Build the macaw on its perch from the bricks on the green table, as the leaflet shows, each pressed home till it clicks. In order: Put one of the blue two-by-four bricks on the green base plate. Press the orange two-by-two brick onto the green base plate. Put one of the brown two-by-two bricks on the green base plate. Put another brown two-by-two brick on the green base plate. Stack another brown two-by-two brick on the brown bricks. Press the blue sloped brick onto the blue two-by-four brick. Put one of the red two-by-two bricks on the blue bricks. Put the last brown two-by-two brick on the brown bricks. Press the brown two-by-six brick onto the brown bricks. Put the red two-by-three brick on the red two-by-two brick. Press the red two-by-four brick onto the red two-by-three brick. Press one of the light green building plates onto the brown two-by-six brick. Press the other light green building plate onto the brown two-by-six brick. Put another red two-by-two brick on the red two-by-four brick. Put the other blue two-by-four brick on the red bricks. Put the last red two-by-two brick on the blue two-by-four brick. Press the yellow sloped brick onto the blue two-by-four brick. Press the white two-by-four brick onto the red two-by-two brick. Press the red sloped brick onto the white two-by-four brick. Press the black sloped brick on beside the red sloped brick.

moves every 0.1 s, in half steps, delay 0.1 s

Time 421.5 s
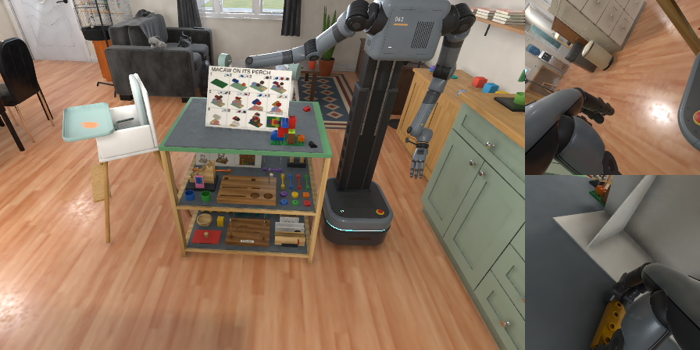C536 R493673655500600500506500400057t516508624i527581624m506582624r487542557e566594658 L724744601514597481553509584096t517513622i529394623m506393625r482393621e737612644

R498488499
R500470500
R501442503
R500416504
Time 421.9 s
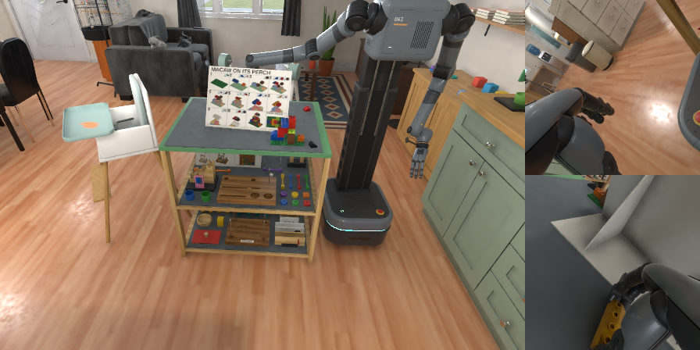C536 R492669655500600500506500400057t516507624i527581624m506582624r487542557e568594659 L724744601514597481553509584096t517513622i529394623m506393625r482393621e737612644

R497394508
R498382511
R497378512
R495376511t504533495r500501499
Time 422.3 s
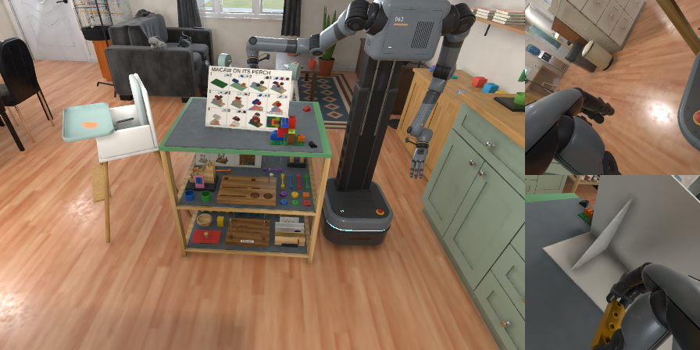C536 R492645657500600501506501400057t516507624i527581624m506582624r487542557e573590667 L724744602514597481553509584096t517513622i529394623m506393625r482393621e737612644

R497376505
R498376496
R499380483
R501386465498502499500
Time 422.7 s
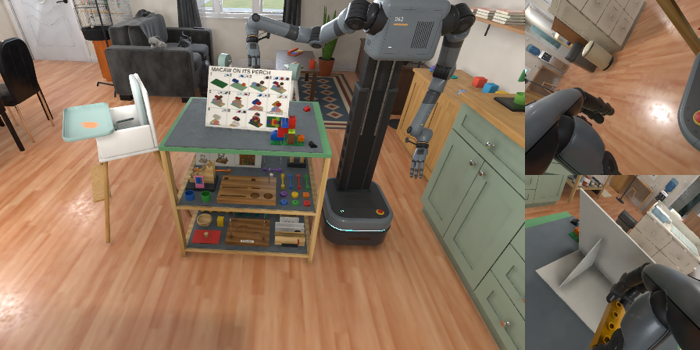C536 R491619658500600500506500400057t517507624i527581624m506581624r486543556e573582673 L724744601514597481553509584096t517513622i529394623m506393625r482393621e737612644

R503402436500504500500
R506426412500504500500
R509452392498506499500
R511474382498506499500
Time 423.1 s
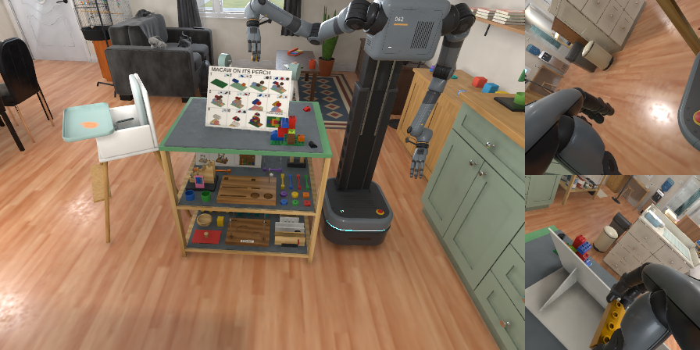C536 R493599642500600501504501400057t517507624i527581624m506581624r486543556e572578674 L724744601514597481553509584096t517513622i529394623m506393625r482393621e737612644

R512494380497506501500
R512504380497508501500
R513510378
R514512376500506500500
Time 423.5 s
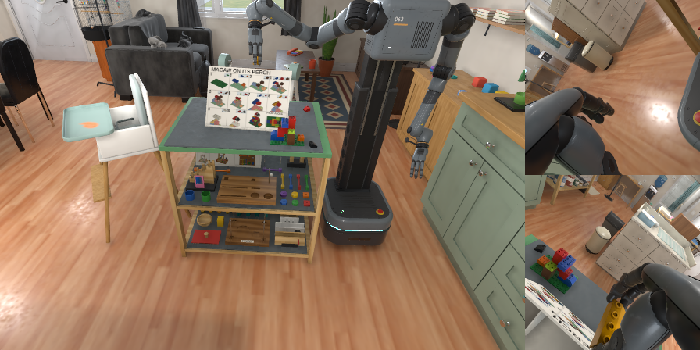C536 R495598616500600500499500400057t517507624i527581624m506581624r486543556e569582670 L724744601514597481553509584096t517513622i529394623m506393625r482393621e737612644

R514514376
R515514375499504502500e471510470
R520518378
R529524386
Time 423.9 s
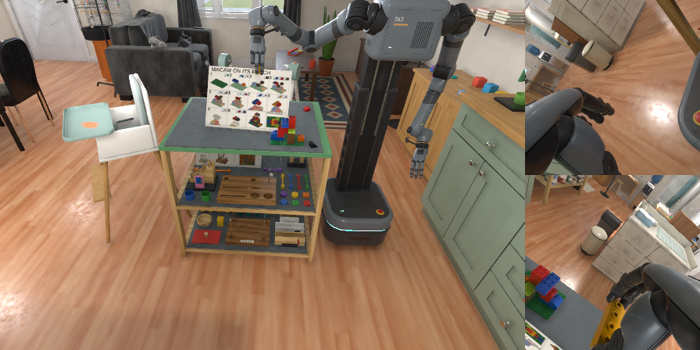C536 R499601590500600501496501400057t517507624i527581624m506581624r486543556e564585664 L724744601514597481553509584096t517513622i529394623m506393625r482393621e737612644

R546546411
R563572441
R574588461
R575590471
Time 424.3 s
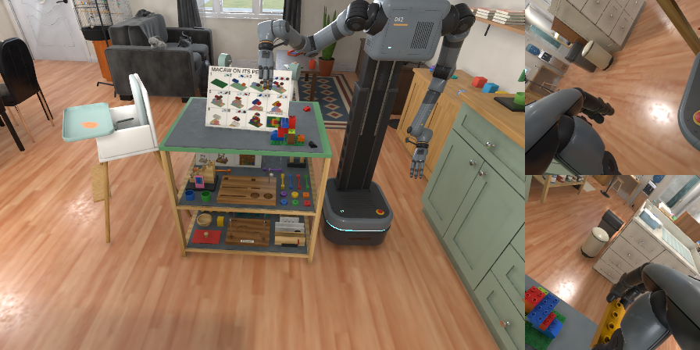C536 R510613572500600501495501400057t517507624i527581624m506581624r486543556e564590660 L724744601514597481553509584096t517513622i529394623m506393625r482393621e737612644

R573590475
R566586478
R555574480
R543558484
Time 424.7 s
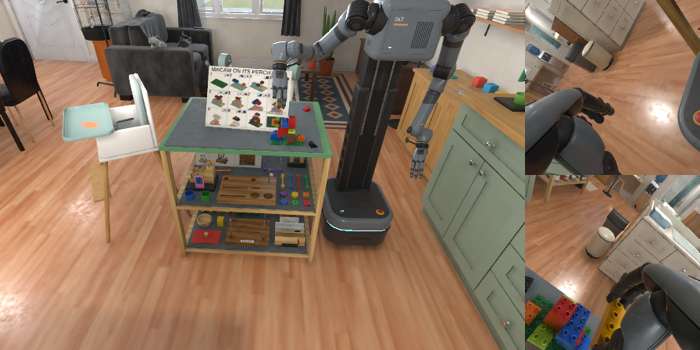C536 R525632567500600500495500400057t517507624i527581624m506581624r486543556e575597661 L725744601514597481553509584096t517513622i529394623m506393625r482393621e737612644

R530538490t502533494m500484497
R518522495
R508510498
hold
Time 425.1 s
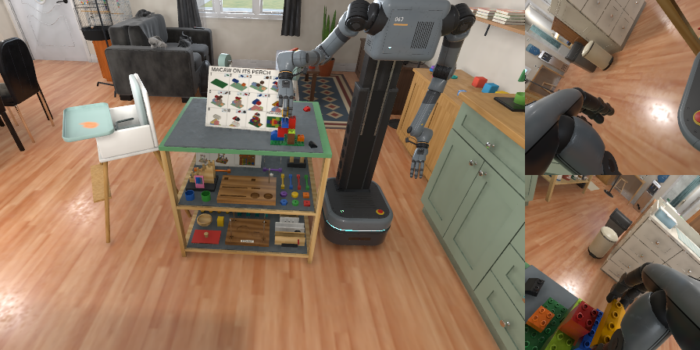C536 R531639565500600500495500400057t517508624i527581624m506582625r486543556e580600661 L725744601514597481553509584096t517513622i529394623m506393625r482393621e737612644

hold
hold
R497506498
R494512494498498499500
R494518494
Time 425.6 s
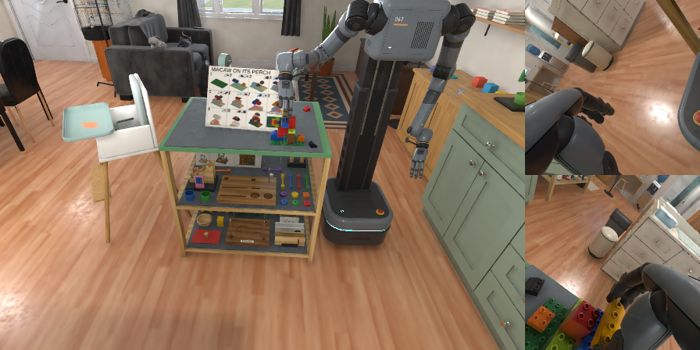C536 R530641565500600500496500400057t517508624i527581624m506582625r486543556e580600661 L724744601514597481553509584096t517513622i529394623m506393625r482393621e737612644

R498520496
R503520499
R506518499
R506514501
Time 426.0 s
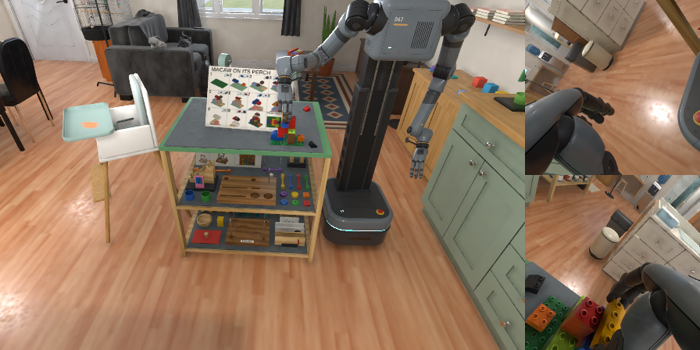C536 R530645564501600499496499400057t517508624i527581624m506582625r486543556e581601660 L724744601514597481553509584096t517513622i529394623m506393625r482393621e737612644

R504508505
R501504506
R501502503
R501504498
